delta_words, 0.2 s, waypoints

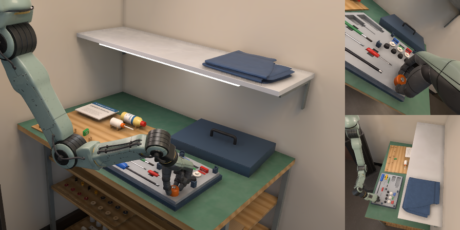R 54 770 1123, -1 100 0, 65 1 76, 31, tips 19 31 149, 31 81 150, 8 81 150, -14 52 67. Base. Camera 1625, 3 40 92, 100 -6 0

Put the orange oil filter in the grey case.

R down 3 close 14t500503500i500499500m500499500r500500500 B500500500
